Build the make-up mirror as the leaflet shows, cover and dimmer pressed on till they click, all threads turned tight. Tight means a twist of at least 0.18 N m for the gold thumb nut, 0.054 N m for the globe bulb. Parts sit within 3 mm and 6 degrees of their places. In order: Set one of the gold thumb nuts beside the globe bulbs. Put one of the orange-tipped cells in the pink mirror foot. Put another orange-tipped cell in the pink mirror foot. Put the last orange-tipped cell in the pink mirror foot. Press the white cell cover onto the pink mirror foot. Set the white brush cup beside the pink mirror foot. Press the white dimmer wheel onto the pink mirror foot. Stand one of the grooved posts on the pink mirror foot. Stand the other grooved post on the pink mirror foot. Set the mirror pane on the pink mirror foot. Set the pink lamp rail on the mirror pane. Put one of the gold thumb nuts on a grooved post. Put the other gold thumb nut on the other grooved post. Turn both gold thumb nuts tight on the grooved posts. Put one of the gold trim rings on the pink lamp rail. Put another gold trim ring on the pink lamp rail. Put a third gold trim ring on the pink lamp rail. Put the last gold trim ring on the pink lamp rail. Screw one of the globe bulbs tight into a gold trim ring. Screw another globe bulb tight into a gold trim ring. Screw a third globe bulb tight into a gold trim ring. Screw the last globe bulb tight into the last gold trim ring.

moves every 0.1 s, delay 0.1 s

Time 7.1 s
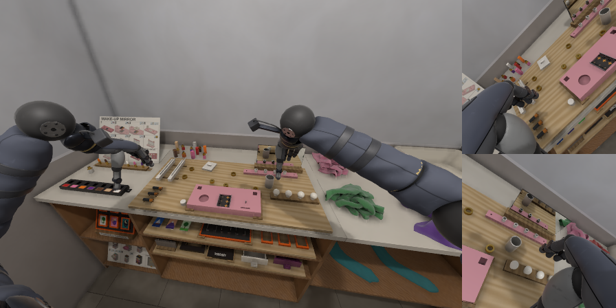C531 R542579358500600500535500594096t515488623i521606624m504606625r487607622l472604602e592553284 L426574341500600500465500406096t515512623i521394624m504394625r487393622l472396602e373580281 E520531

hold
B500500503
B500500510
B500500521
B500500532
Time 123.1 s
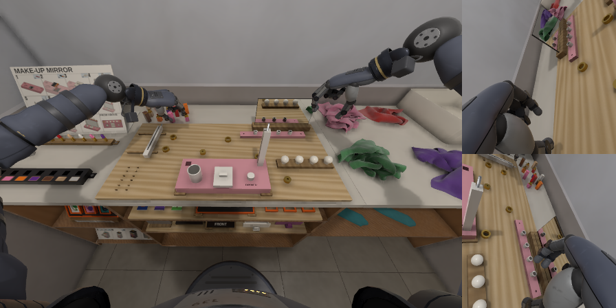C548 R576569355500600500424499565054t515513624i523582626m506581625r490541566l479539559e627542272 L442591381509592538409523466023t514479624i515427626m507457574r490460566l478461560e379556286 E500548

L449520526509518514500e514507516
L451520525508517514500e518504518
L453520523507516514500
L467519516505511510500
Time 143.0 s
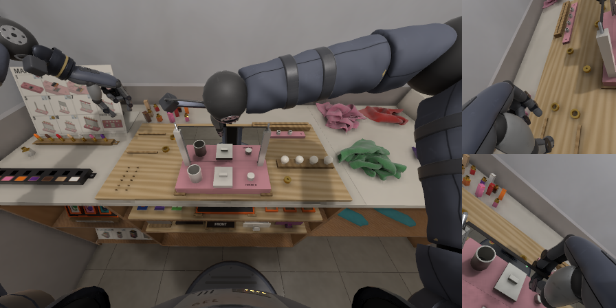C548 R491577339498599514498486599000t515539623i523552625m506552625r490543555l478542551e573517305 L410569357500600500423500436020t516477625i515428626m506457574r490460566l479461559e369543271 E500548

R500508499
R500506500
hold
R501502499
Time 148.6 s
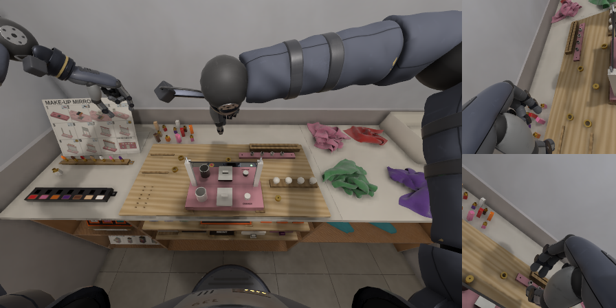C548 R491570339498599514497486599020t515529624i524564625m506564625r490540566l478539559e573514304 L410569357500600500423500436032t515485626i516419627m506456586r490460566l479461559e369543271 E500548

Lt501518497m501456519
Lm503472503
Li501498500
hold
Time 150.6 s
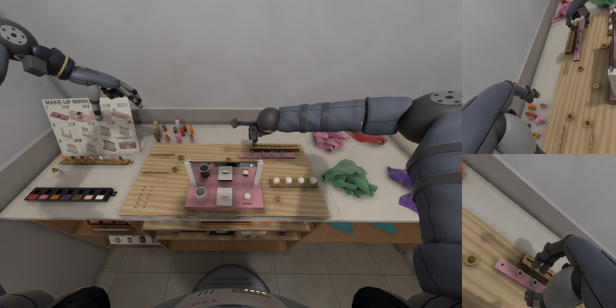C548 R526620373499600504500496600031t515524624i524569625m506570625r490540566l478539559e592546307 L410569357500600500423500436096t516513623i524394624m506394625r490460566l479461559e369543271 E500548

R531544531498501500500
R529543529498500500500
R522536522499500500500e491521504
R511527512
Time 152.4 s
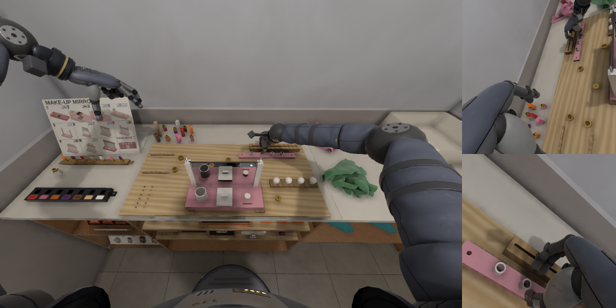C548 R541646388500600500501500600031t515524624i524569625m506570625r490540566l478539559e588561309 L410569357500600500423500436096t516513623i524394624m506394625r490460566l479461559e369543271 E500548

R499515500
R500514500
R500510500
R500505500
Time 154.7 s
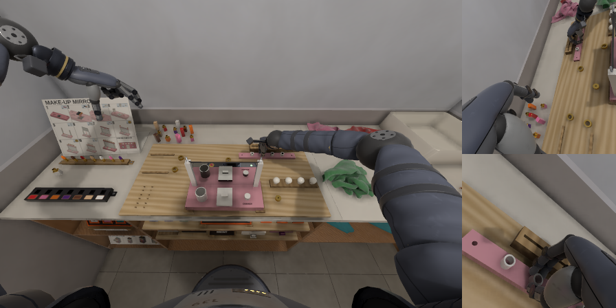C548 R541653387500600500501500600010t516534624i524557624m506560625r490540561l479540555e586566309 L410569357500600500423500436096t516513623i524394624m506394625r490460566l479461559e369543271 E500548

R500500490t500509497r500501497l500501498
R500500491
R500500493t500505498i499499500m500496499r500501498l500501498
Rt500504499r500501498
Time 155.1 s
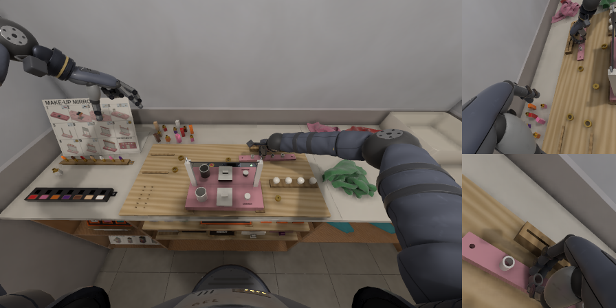C548 R541654382500600500501500600010t516534624i524558625m507561625r490541558l478541553e589564308 L410569357500600500423500436096t516513623i524394624m506394625r490460566l479461559e369543271 E500548

Rt500506499m499494498r500501499l500501499
Rt500507498r500501499l500501499
Rt500506498m500495498r500501499
Rt500504499m500497499
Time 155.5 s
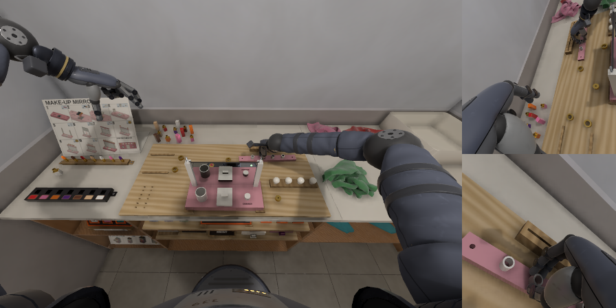C548 R541653382500600500501500600011t515533624i523558625m506560625r490542557l478542551e589564308 L410569357500600500423500436096t516513623i524394624m506394625r490460566l479461559e369543271 E500548

Rt500503499i501500500r500500501l501499501
Rt500504499r500500502l501499502
R501501500
Rt500504499i499500500
hold
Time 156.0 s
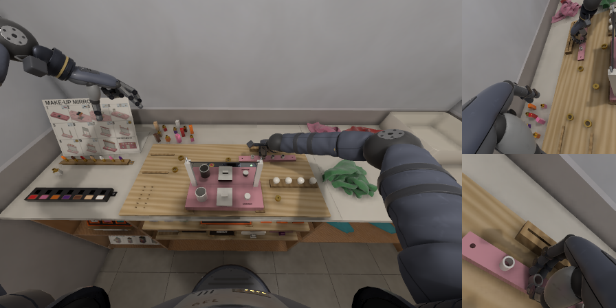C548 R541654382500600500501500600011t515533624i524558625m506560625r490542558l479541553e589564308 L410569357500600500423500436096t516513623i524394624m506394625r490460566l479461559e369543271 E500548

hold
R500500500t500502500i500499500m500498500
Rt501500500i501500500m500499500
R500500500500501500500t500499500i501502500m500502500
Rt500497500i500503500m500503500
R502500500500500500500t500496500i500505500m500504500
R504500500500499500500t500492500i500509500m500508500r500500502l500500502
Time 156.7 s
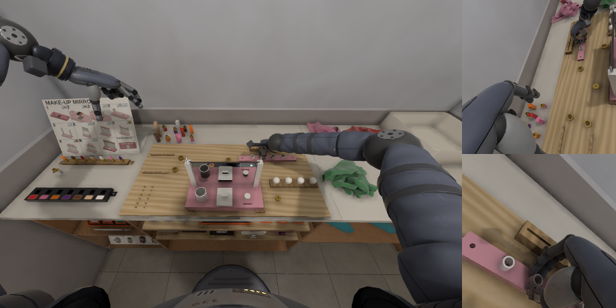C548 R541654382500600499502501600015t516531624i524559625m506562626r490542558l479541553e589564308 L410569357500600500423500436096t516513623i524394624m506394625r490460566l479461559e369543271 E500548

R507499500t500485500i500517501m500515500r500498503l500498503
R508499500500499500500i500515501m500514500r500498504l500498503
R510499500500498500500i500510500r500498503l501498503
R510499500r500499503
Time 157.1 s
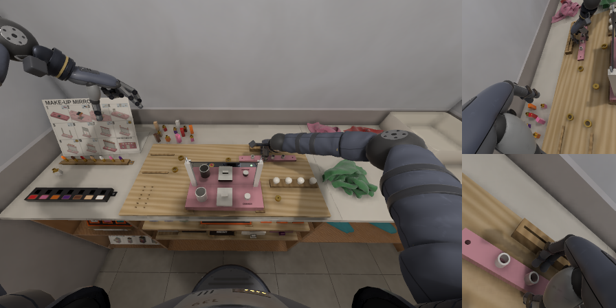C548 R543653382500600499500501600044t515517624i524576626m506576626r490540561l478539556e591564307 L410569357500600500423500436096t516513623i524394624m506394625r490460566l479461559e369543271 E500548

R509500501l500500502
R507502501r500500502
R504506500501499500500
R501508499r500501501l500501501
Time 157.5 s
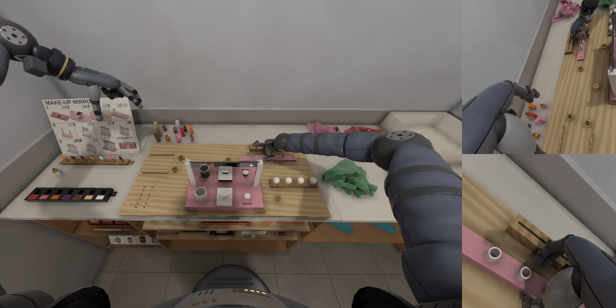C548 R547654383500600499499501600050t515514624i524579625m506579626r490539564l479539558e593564306 L410569357500600500423500436096t516513623i524394624m506394625r490460566l479461559e369543271 E500548

R500508499500500500500r500501501
R500506500
R500504501
hold
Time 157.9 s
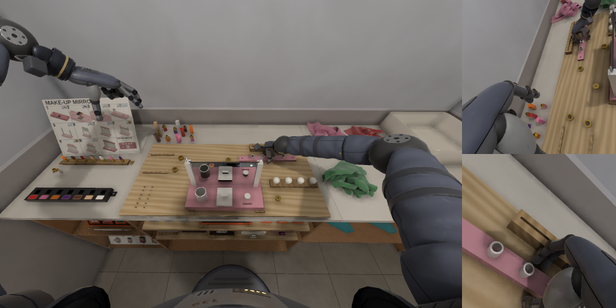C548 R547657382500600500498500600050t515514624i524579625m506579626r491540566l478539559e592566306 L410569357500600500423500436096t516513623i524394624m506394625r490460566l479461559e369543271 E500548

hold
hold
Rt500505500i500495500m500494500
hold
Rt500505500i500495500m500494500
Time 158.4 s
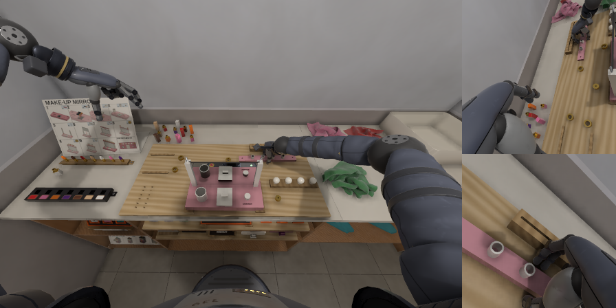C548 R547657383500600500498500600045t515517624i524577625m506576626r491540566l478539559e592566306 L410569357500600500423500436096t516513623i524394624m506394625r490460566l479461559e369543271 E500548

Rt500504500i500495500m500494500
Rt499504500i500495500m500494500
Rt499504500i500495500m500494500
Rt500504500i500495500m500497500
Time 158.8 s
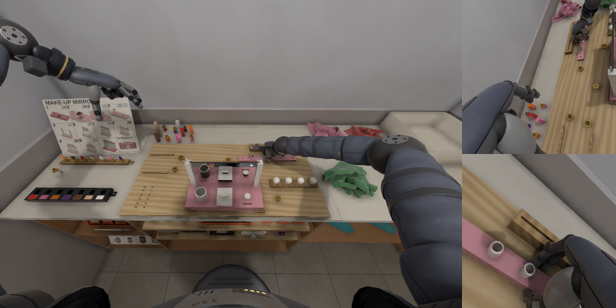C548 R547657383500600500498500600033t515521624i524570625m506569626r491540566l478539559e592566306 L410569357500600500423500436096t516513623i524394624m506394625r490460566l479461559e369543271 E500548

Rt500499500i500495500m500500499
Rt500502500i500499500m500498499
Rt500507498i499498499m500496498r500500499
Rt501513498i499497499m500494499r500500497l501500497
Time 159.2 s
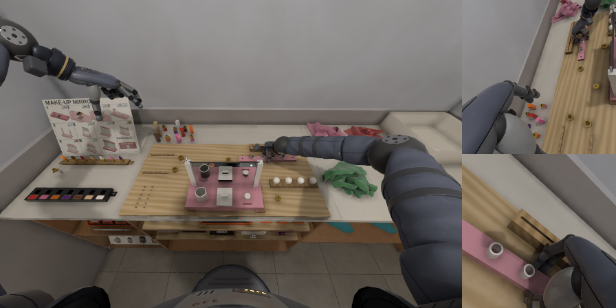C548 R547657383500600500498500600032t515521625i524568626m506568625r491540566l478539559e592566306 L410569357500600500423500436096t516513623i524394624m506394625r490460566l479461559e369543271 E500548

Rt501514497i499495498m500494498
R499495499t501512498r500500497
R497486497m500493498r499500497l500500498e504490500
R489475492l500500498e505482500
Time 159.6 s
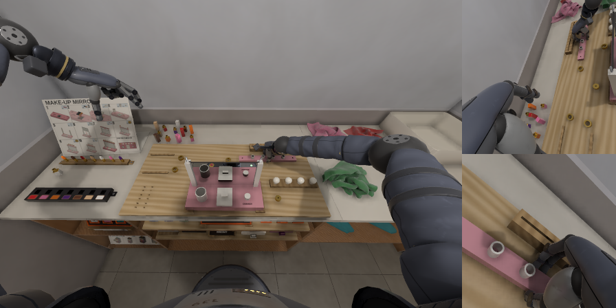C548 R547656382500600500498500600030t515523624i523568625m506567625r491540562l479539556e592566306 L410569357500600500423500436096t516513623i524394624m506394625r490460566l479461559e369543271 E500548

R478468482i500495499r500500497l500501498e505479500
R469464475500501500500e502479501 L500499499
R466463472r500501497l500501498
R465462473
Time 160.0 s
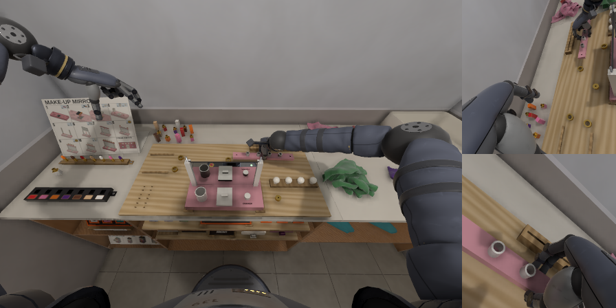C548 R537642374500600500499500600030t515523624i524568625m506567625r490540559l479540554e594558306 L410568357500600500423500436096t516513623i524394624m506394625r490460566l479461559e369543271 E500548

R465463473
R465464473r500501498l500501498e489478505
R466464472499501500500
R466463472
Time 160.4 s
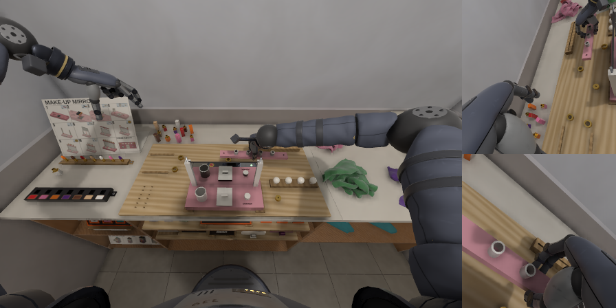C548 R522627363500600500499500600030t515523624i524567625m506567625r490542557l478541552e592550307 L410569357500600500423500436096t516513623i524394624m506394625r490460566l479461559e369543271 E500548

R465463472r499502499
R465463473500500500500e478479506
R466464473e476477505
R466464473e476477504
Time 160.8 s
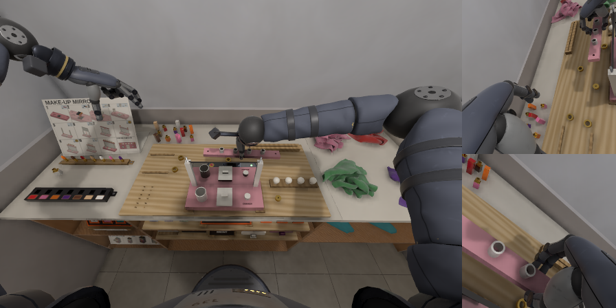C548 R507611351500600500500500600030t515523624i524567625m506567625r490543555l478542551e585541309 L410569357500600500423500436096t516513623i524394624m506394625r490460566l479461559e369543271 E500548

R466464473499501500500e472480504
R471473476e475484503
R480489483e481491502
R489499491e489498502
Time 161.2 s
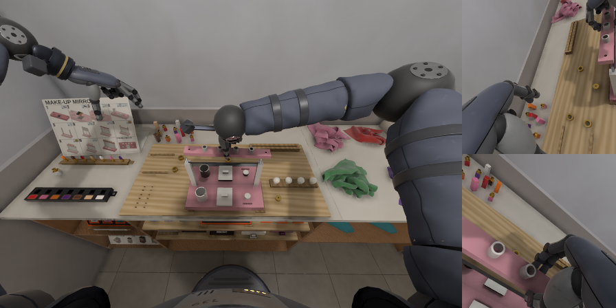C548 R494599340500600500501500600030t515523625i524567625m506567626r489543555l478542551e572532311 L410569357500600500423500436096t516513623i524394624m506394625r490460566l479461559e370543272 E500548

R496501497
hold
hold
hold
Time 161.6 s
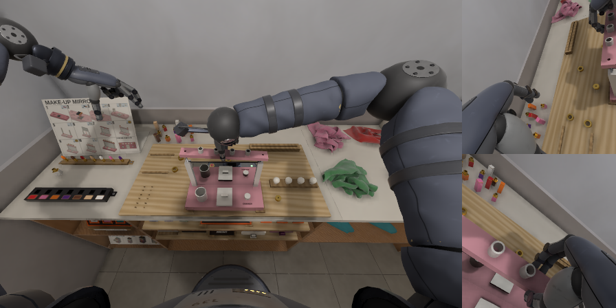C548 R492599339500600500502500600030t515523625i524567625m506567626r489543555l478542551e571532311 L410569357500600500423500436096t516513623i524394624m506394625r490460566l479461559e369543271 E500548

hold
R500501500500500499500
R500503501500499497500
R500504501500499496500
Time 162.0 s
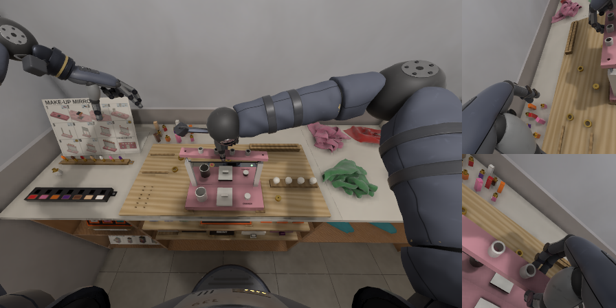C548 R492600339501600500501500600030t515523625i524567625m506567626r489543555l478542551e571532311 L410569357500600500423500436096t516513623i524394624m506394625r490460566l479461559e369543271 E500548

R500504501500499497500
hold
R500500500
hold
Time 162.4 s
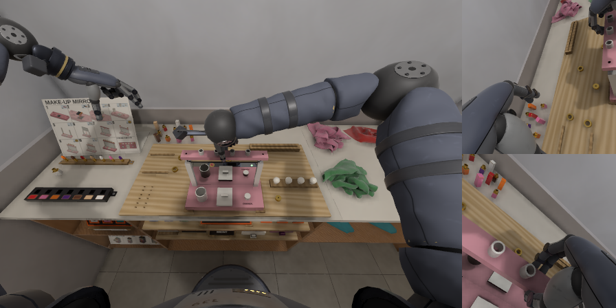C548 R492601339505600499500501600030t515523625i524567625m506567626r489543555l478542551e569532312 L410569357500600500423500436096t516513623i524394624m506394625r490460566l479461559e370543271 E500548

hold
R499499500
R498499500
R499501499
R500504499
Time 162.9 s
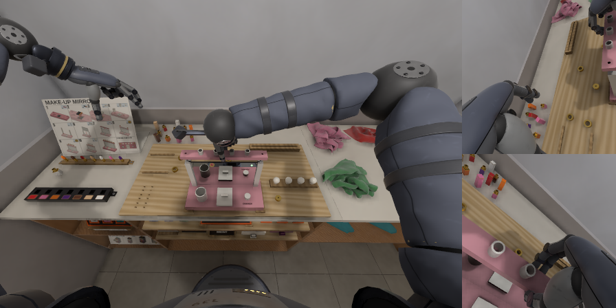C548 R492601340505600500500500600030t515523625i524567625m506567626r489543555l478542551e568532312 L410569357500600500423500436096t516513623i524394624m506394625r490460566l479461559e370543271 E500548

R500505500
R500504500
hold
R500501499i499496499m499493497
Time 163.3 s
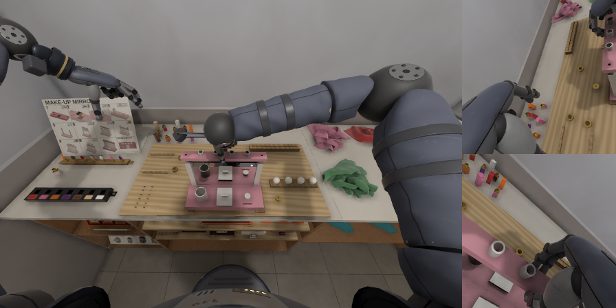C548 R492603340505600500500500600030t515523625i524567625m506567626r489543555l478542551e568534312 L410569357500600500423500436096t516513623i524394624m506394625r490460566l479461559e369543271 E500548

hold
hold
hold
R501503500
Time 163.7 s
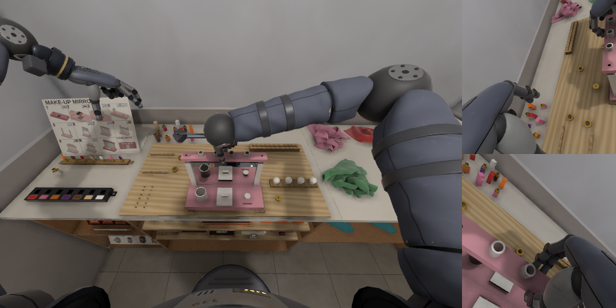C548 R492603339505600500500500600030t515523625i524567625m506567625r489543555l478542551e568534312 L410569357500600500423500436096t516513623i524394624m506394625r490460566l479461559e369543271 E500548

R501508500501499501500
R501509500
R501508500500499500500
R501506500
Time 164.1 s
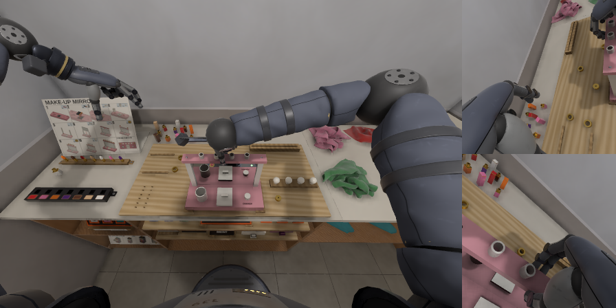C548 R492606339504600500499500600030t515523625i524567625m506567625r489543555l478542551e569536313 L410569357500600500423500436096t516513623i524394624m506394625r490460566l479461559e369543271 E500548

R500506499
R500505499
R500504500
hold
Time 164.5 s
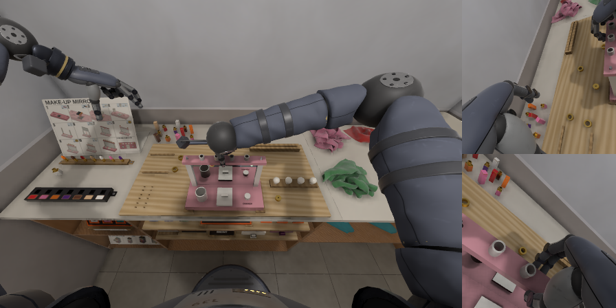C548 R492608340504600500499500600030t515523624i524567625m506567625r489543555l478542551e568537313 L410569357500600500423500436096t516513623i524394624m506394625r490460566l479461559e370543272 E500548

hold
hold
Rt500506499i500498500m500497499 L506508501500503500500t499487502i500508501m500508500
R501501499t500501500i500500501m500500501 L514517501500508500500t499483502i500512501m500512500
R501500500t500498500i500501500m500501500 L523528502500513500500t500485501i500513501m500511500
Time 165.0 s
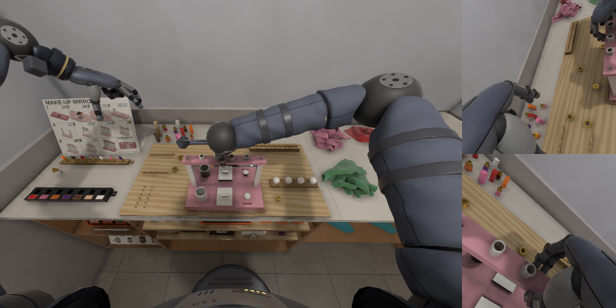C548 R492608340504600500499500600030t515522625i524568625m506567625r489543555l478542551e568537313 L411570357500600500422500437096t515509624i524397625m506396626r490460566l479461559e370543272 E500548

R501498500t500497500i500502500m500502500 L530535503500517500500t500490500i500511500m500512500
R501491500t500496499i500504499m500504499e501491498 L535542502500521500500t500490500i500511500m500512500
R503481499500499500500t500494500i500507500m500508500r500499502l500499501 L537546502500522500500t500488500i500510500m500512500
R515470496500494500500t500497500i500506500m500507500r501496504l500500503 L538547501500523500500t500490500i500511500m500512500e517514525
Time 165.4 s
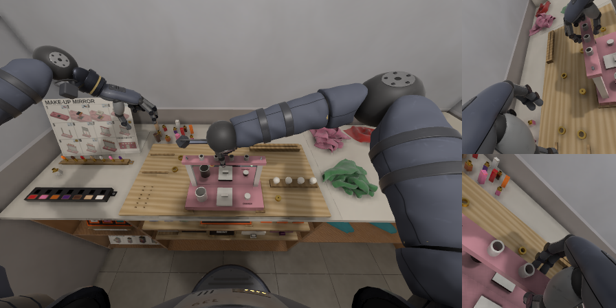C548 R492606339504600500499500600038t515518624i524571625m506571625r489543556l478542551e569534312 L425587358500600500408500462060t515490625i524416626m506415626r490460566l479461559e374550280 E500548

R529463492500488501500i500504500r500499505l500499503 L538547501500523500500t500496499i500502499m500503499e520516527
R544464489499483501500i500502500m501502500r500499503l501498506 L540546502501522500500t502475494i499513498m500513497r500500498l500500498e523519528
R554471486499480501500r500501505 L541546502501522500500t500500499i500502500m500502500r500500501l500501500e526519528
R558481483499479501500l500500503 L539546502500523500500t502480495i499513498m500513497r500500499l500500499
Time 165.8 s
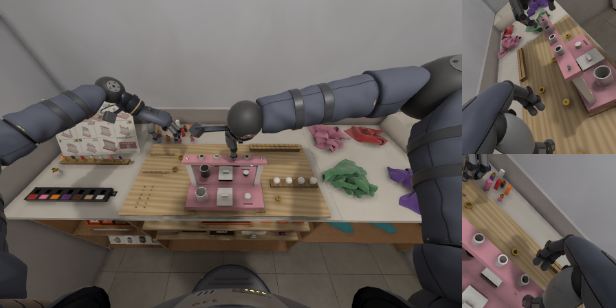C548 R503593337504600500483500599046t515516624i524576625m506577625r490541560l478540555e586529306 L439605359500600500400500490038t515477624i523424625m506424624r490460565l479461559e381555289 E500548

R560490481499478500500l500500502 L538547502500523500500t499510502i501498500m500498501r500500501l500500501
R559501482499477500500r500500502e567519443 L538547502500523500500i501497501
R557512483499476500500 L537547501500522500500
R550529486499475501500r500499501l501500501 L535545501501521500500
